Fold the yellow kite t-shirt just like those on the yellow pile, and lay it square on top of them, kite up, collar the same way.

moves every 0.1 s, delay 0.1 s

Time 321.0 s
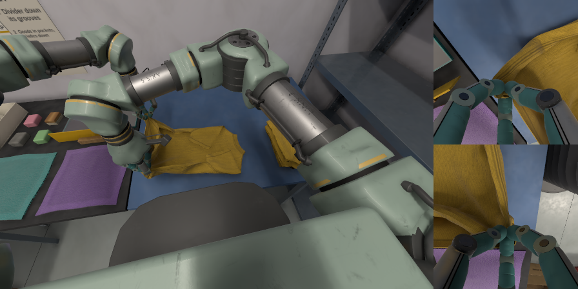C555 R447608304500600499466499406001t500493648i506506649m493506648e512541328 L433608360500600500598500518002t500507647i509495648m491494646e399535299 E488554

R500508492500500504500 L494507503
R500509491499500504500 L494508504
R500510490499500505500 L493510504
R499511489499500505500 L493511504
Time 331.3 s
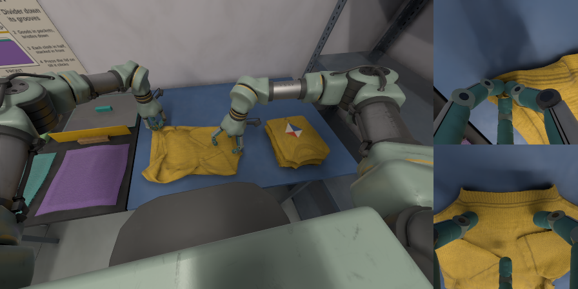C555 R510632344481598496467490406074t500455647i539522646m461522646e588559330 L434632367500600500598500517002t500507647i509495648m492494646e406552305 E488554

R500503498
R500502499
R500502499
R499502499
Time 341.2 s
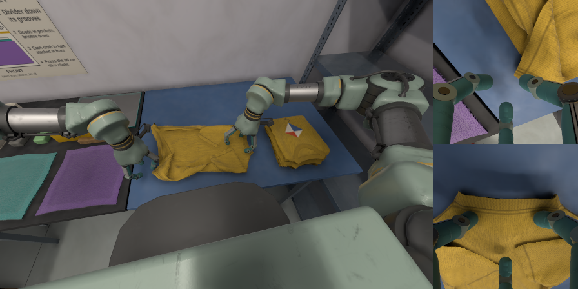C555 R523634347481598496467490406074t500455647i539522647m461522646e598559325 L436626313500600500598500517037t500527647i522487646m477487646e377544283 E488554

hold
L500501499
L500504499
L500508499
L500510499
L500512499
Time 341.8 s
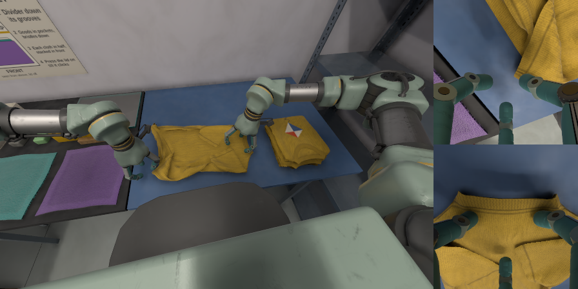C555 R523634347481598496467490406074t500455647i539522647m461522646e598559325 L436627313500600500598500517037t500527647i522487646m477487646e377545283 E488554

Ri499500500 L500512499
L500511499
L500509499
hold
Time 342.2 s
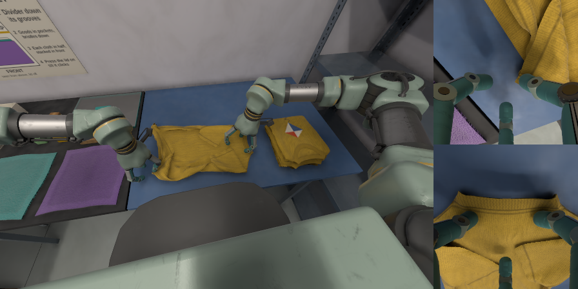C555 R523634347481598496467490406074t500455647i539522647m461522646e598559325 L436631313500600500598500517037t500527647i522487646m477487646e377548283 E488554

hold
Ri500500499
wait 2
Ri501500500 L501500499
L501501499
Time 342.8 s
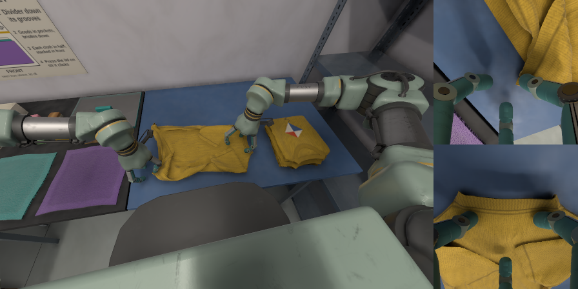C555 R523634347481598496467490406074t500455647i538522646m461522646e598559325 L436633313500600500598500517037t500527647i522487646m477487646e377548283 E488554

Ri500500501 L501502499
L500503499
Rt500500499 L500503499
L500503499
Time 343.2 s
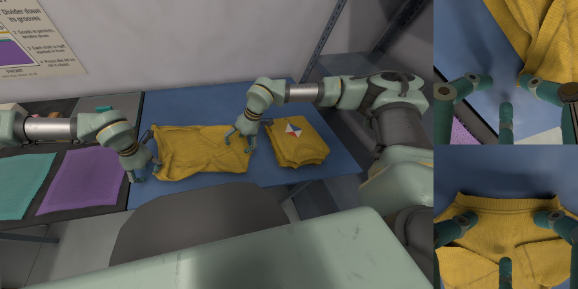C555 R523634347481598496467490406074t500455647i539522647m461522646e598559325 L436633313500600500598500517037t500527647i522487646m477487646e377549284 E488554

L500503499
L500503499
Rt500500501 L500503499
Ri501500500 L500504499
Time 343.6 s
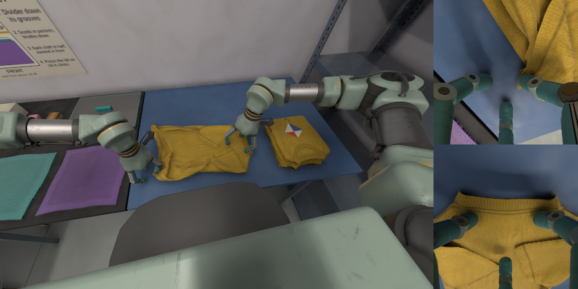C555 R523634347481598496467490406074t500455646i539522647m461522646e598559325 L436635313500600500598500517036t500526646i522487646m477487646e377550284 E488554

L500499499
hold
L499498499
Lt500501501
Lt500501501
hold
Lt500495500i496502500m504502500
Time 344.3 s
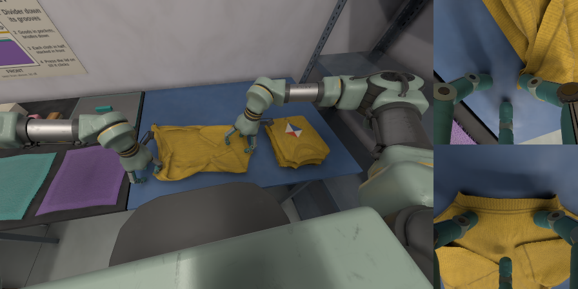C555 R523634347481598496467490406074t500455647i539522647m461522646e598559325 L436635313500600500598500517036t500526647i522487646m477487646e377550284 E488554

L501499499t500494500
L502500499t500494500i496503500m504502500
L503500499t500494500i496503500m504502500
L504500499t500495500i496503500m504502500
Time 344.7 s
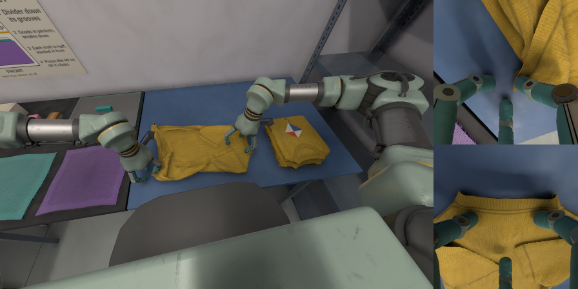C555 R523634347481598496467490406074t500455647i539522647m461522646e598559325 L437635313500600500598500517026t500520647i519489646m481489647e378550284 E488554

L503499500t500495500i496502500m504502500
R500499499 L503499500t500495500i496502500m504502500
L503499500t500495500i496502500m504502500
Lt500495500i496502500m504502500
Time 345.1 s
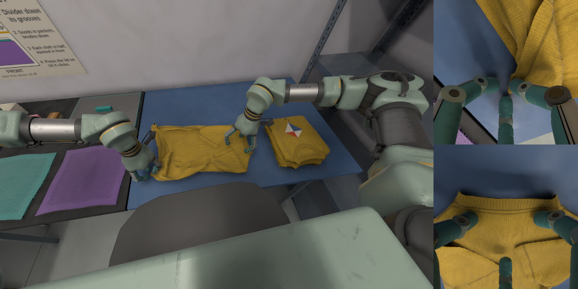C555 R523634347481598496467490406074t500455647i539522647m461522646e598559325 L438635313500600500598500517015t500513647i514492647m485492647e378550285 E488554

L503500499t500495500i496503500m505503500
L503500499t500495500i496503500m505503500
L504499499t500495500i495503500m505503500
L503500500t500495500i495502500m505503500
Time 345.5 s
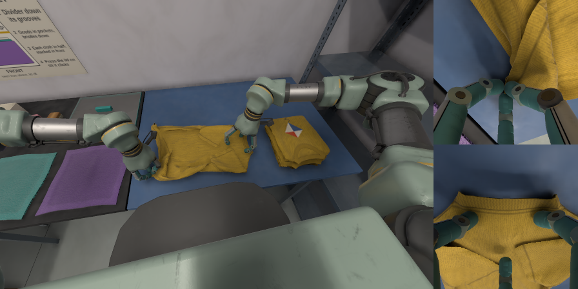C555 R523634347481598496467490406074t500455647i539522647m461522646e598559325 L438635313500600500598500517004t500507646i510495647m490494647e379550285 E488554

L503501500t500495500i495503500m506504500
Lt500495499i494504499m507505498
L502502499t500499499i493504498m503503498
Lt500494496i491506494m510507494
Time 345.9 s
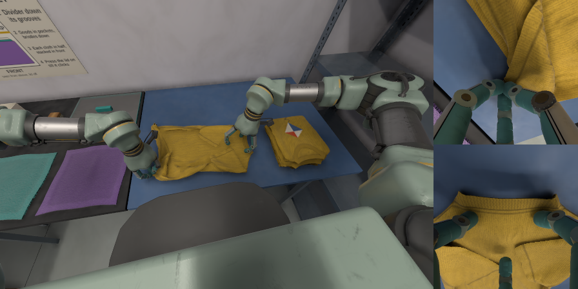C555 R523634347481598496467490406074t500455647i539522647m461522646e598559326 L439634313500600500598500517000t500504648i508495649m492494649e379550286 E488554

L501502499t500484490i478513484m522514484
L501501499t500475484i469518473m533520473
Lt500472481i465520468m535521468
L500501499
